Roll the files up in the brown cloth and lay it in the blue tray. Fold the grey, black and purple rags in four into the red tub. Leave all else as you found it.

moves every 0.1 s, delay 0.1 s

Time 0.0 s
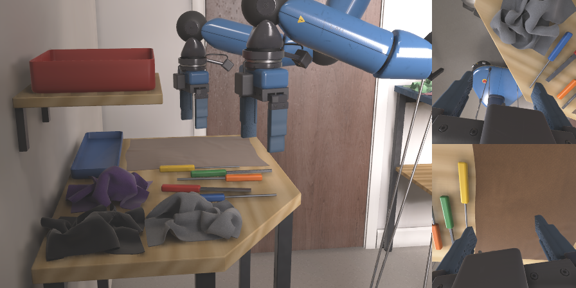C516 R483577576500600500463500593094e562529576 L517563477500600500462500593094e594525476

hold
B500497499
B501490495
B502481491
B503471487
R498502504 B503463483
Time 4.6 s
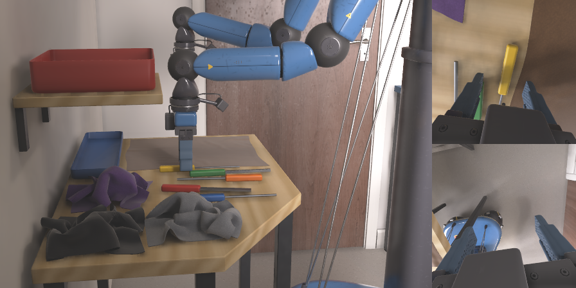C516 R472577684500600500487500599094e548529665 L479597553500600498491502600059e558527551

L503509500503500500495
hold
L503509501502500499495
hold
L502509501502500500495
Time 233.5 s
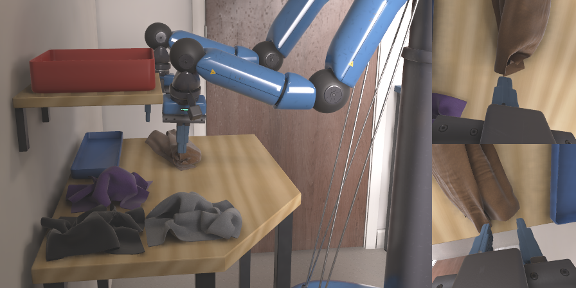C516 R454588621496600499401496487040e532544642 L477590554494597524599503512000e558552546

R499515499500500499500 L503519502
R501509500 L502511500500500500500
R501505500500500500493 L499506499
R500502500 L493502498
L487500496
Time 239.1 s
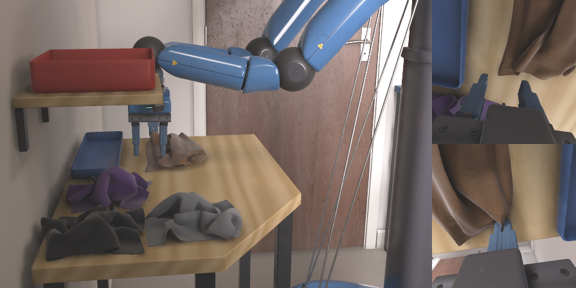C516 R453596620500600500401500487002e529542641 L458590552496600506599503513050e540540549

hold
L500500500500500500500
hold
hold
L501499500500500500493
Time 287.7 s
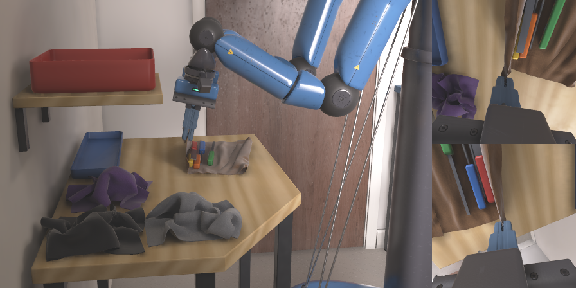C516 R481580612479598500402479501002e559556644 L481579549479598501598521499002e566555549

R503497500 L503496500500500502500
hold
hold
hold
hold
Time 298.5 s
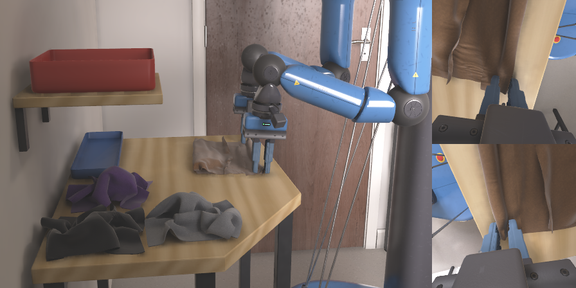C516 R519600613493600500400493496014e586560658 L523600549493600500600507505014e604560549

hold
R500500500500500500495 L500500500500500500495
hold
R499499500500500500497
hold
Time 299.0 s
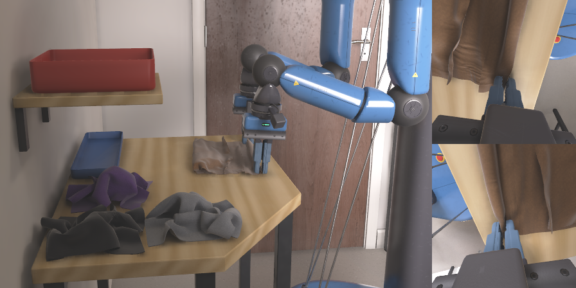C516 R519600613493600500400493496007e586560658 L522600549493600500600507505008e604560549

R500500500
L500499500500500500497
R500500500500500500497 L499499500
L499500500500500500497
hold
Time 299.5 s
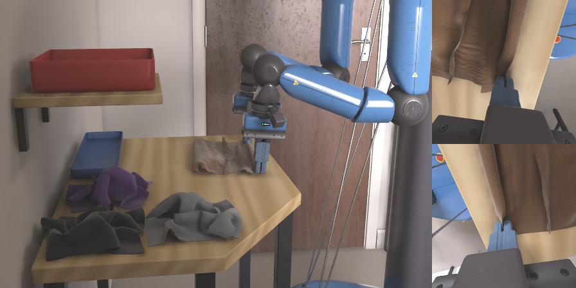C516 R518599613493600500400493496002e586560658 L522600549493600500600507505002e604560549

hold
R500500500500500500497
hold
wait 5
L499500500
hold
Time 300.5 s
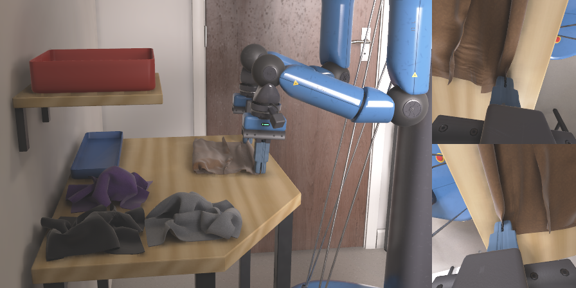C516 R518599613493600500400493496002e586560658 L522600549493600500600507505002e604560549

hold
hold
R498496500500500502500 L498495500500500502500
R496492500500500504500 L497490500499501505500
R494486500500501507500 L495484499499501507500
R492482500500501508500 L493480499500500508500
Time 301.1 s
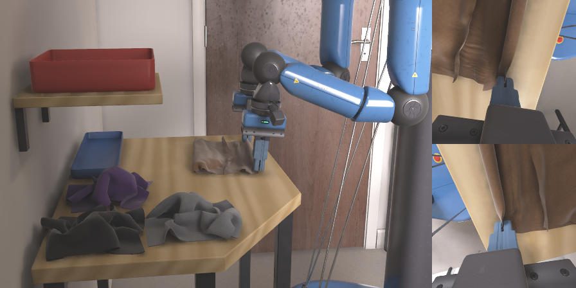C516 R517598613490600499401490496002e586560658 L521598549490599500599510504002e604560549

R491481500500500508500 L491479499500500508500
R489482500500500508500 L489481499500500508500
R486483501500500507500 L486482499500500507500
R485484501499500506500 L484483499499500506500
R484486500500500506500 L483484499499500505500
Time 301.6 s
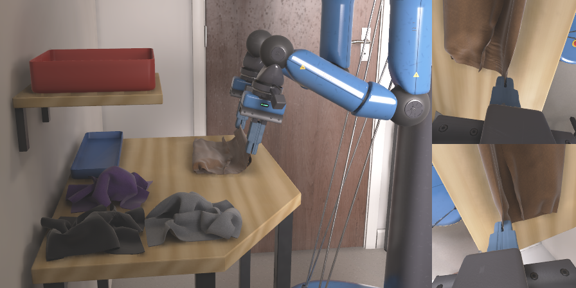C516 R512588613476597499403476496002e586560658 L515587549475597499597525504002e604560549

R484487500500500505500 L483485499500500505500
R483489500500500503500 L481488499
R481491500500500502500 L480491499500500502500
R480493501 L479493499
R481494500 L479493499
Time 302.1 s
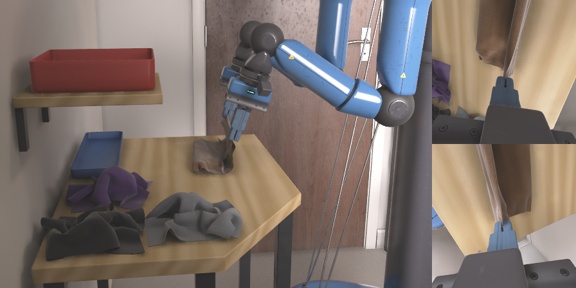C516 R502581613469595499405469496002e580560654 L505580548469595499595531503002e595560549

R481496500 L479496499500500499500
R481498500500501499500 L479499499500500498500
R481501500500501497500 L480501499500500497500
R481503500500500496500 L480503499500500497500
R482506500501500496500 L481507499500500496500
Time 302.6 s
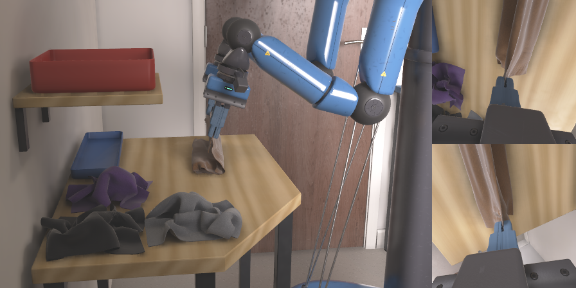C516 R492580613471596499404471497002e571559649 L494578548471596499596529503002e581559549

R484508500501500495500 L483509500500500495500
R488507500500500496500 L487508500500500496500
R492505500500500497500 L491505500500500497500
R496502500 L496502500
hold
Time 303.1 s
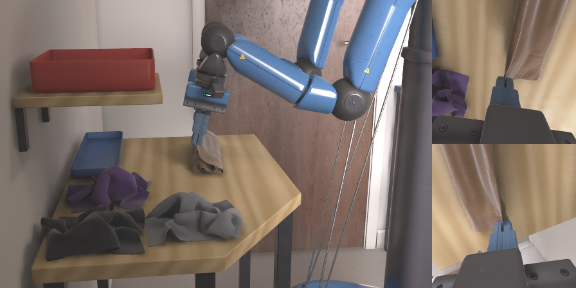C516 R483584613479598499402479497002e562557645 L485582548479598500598521503002e571557549

hold
hold
L500500499
hold
hold
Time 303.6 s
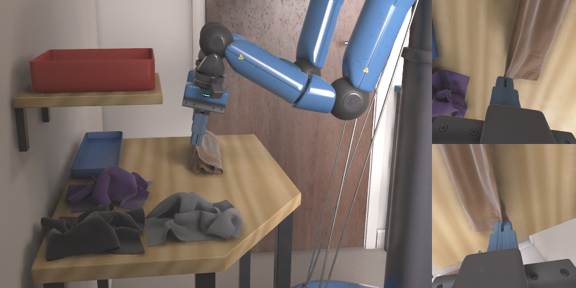C516 R483584613479598500402479497002e562557645 L485582548479598500598521503002e571556549

hold
R498502501500500501500 L497501500499500501500
R496504501 L494503500499500502500
R493505500500500502500 L492505500500500503500
R491506500500500504500 L490506499500500504500
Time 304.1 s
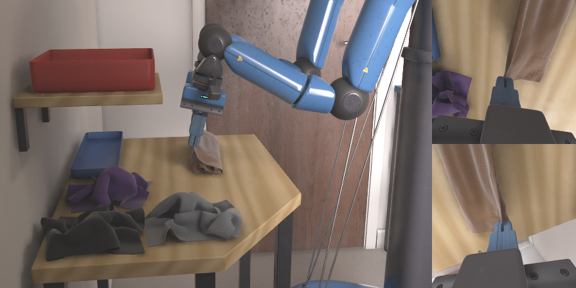C516 R482585613478598499403478497002e562557645 L483583548477597499597523503002e570556549

R491507500500500504500 L489507499500500504500
R491507500500500504500 L489507499500500504500
R490507500500500504500 L489507499499500504500
R490507500500500504500 L489507500499500505500
R490507500500500505500 L490508500500500505500
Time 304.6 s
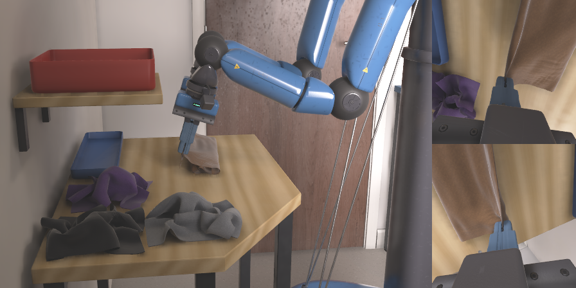C516 R477589612471596499404471497002e562557646 L477587547470595499595530503002e570556549

R492507500500500505500 L493510500500500505500
R496508500500500504500 L497511499500500504500
R499510501500500503500 L501512500
R501511501 L503512500
R502511500 L503512500
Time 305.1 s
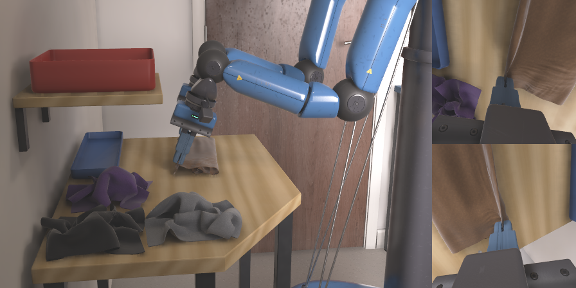C516 R474594612464593499407464497002e564558647 L475594547464593499593536503002e573557549

R502509500500500499500 L502510500499500499500
R502506500 L501507500
R501503501500500499500 L500503499500499499500
hold
hold
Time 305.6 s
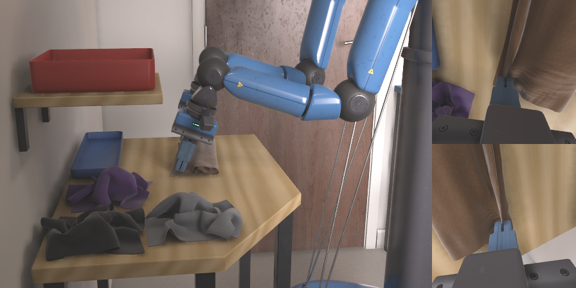C516 R474598612466594499406466497002e565558647 L475598547466594499594534503002e574557549

R500499500
R500499500500500499510 L501500500500500499510
R500501500500500494507 L500502500500500494507
R500504500500500489510 L499504500500500489510
R498505500501500486500 L498504500500500486500
R497505500501500485514 L498504500500500485506
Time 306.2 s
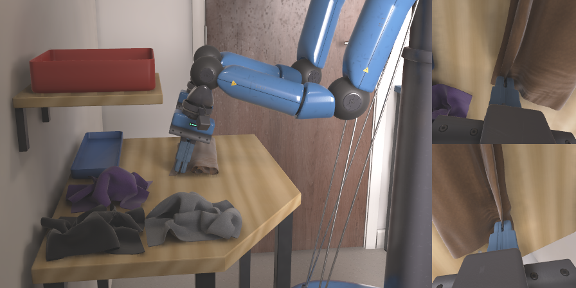C516 R475598612474597499403474497002e561557646 L475598547474597499597526504010e569556549

R498504500500500485500 L498504500501500485500
R499503500500500486512 L498503500501500487515
R497502500500500491500 L497503500500500491500
R496502500500500496514 L496502500500500495514
R495501500 L495501500
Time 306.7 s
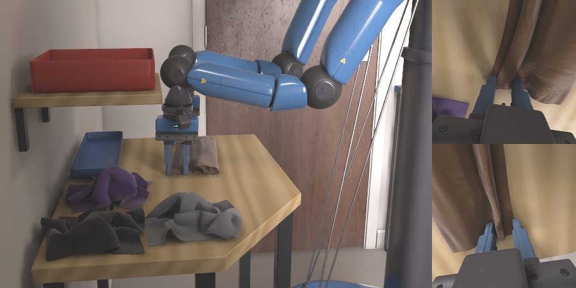C516 R473600612499600500400499496028e547552642 L474600547499600500600501504028e554549548

R494501500500500500504 L494502500500500500505
R493501500 L494502500
R494501500 L494501500
R495500500 L495500500
R497498500 L497499500
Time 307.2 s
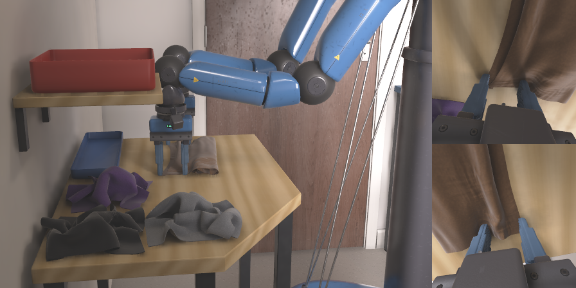C516 R470600612500600500400500496046e544550641 L471600547501600500600499504046e550547548

R500494500 L499494500
R501489500 L501488500500500501500
R502483500500500501500 L503482500500500502500
R503479500 L504480500
R509482501499500501500 L510483500502500501500
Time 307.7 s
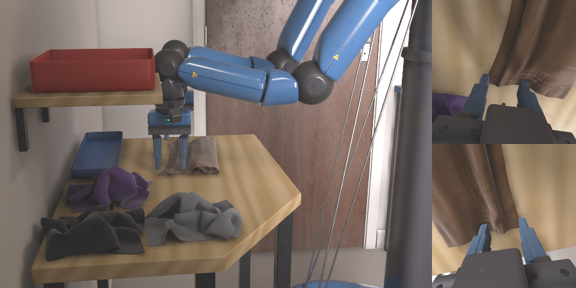C516 R470596612499600499400499497046e544550641 L471595547499600500600501504046e551548548

R514487502498500501500 L516487500503500501500
R519492503497500501500 L520492499503501502500
R521495503496500502500 L522495499504501502500
R521496503496500502500 L524497499504500501500
R520497503496500501500 L522497499504500501500
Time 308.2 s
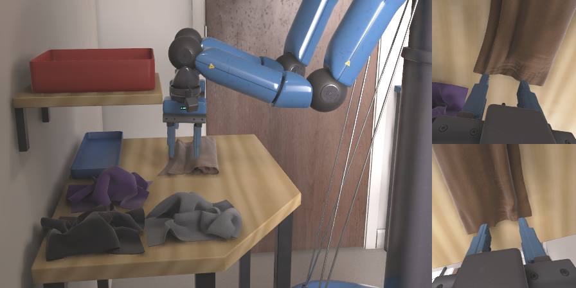C516 R478589614497600495400496497046e551554644 L480589547496600505600504503046e559552547

R516498503496500500500 L518498500503500501500
R512498502 L512498500502500500500
R506499501499500500500 L506499500
hold
L500500500500500500500
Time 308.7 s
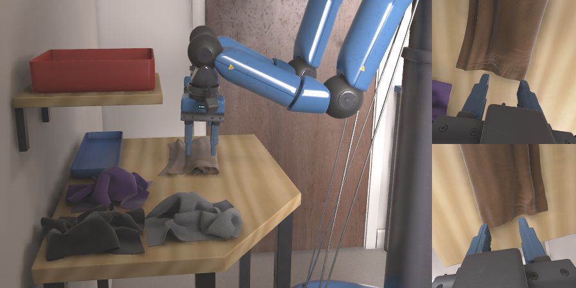C516 R486588615495599489400495497046e559557647 L488588547495599510600505503046e567555547

hold
R500501500 L500501500
R501508500503500499500 L500508502498500499500
R502515499506500498500 L501515504495500497500
R501519498506500497500 L501519505494500497500
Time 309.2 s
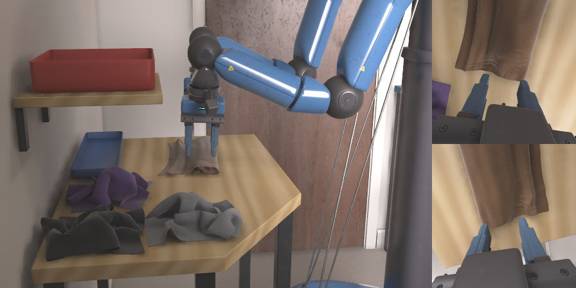C516 R486589615496600491400496497046e559557647 L488589547495599509600504503046e567555547

R501519499506500497500 L500519504494500497500
R501515499504500498500 L500516503496500498500
R500511500 L500511501498500499500
R500508500501500500500 L501507500
R501504500 L500504500
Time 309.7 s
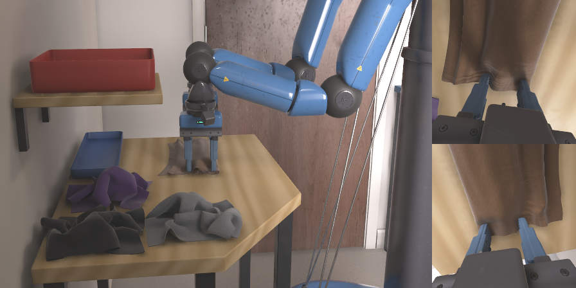C516 R486599614500600500400500497046e558556645 L488599549500600500600500503046e567555549

R500502500
R500501500 L501502500
hold
hold
R500501500500500500492 L501502500500500500490
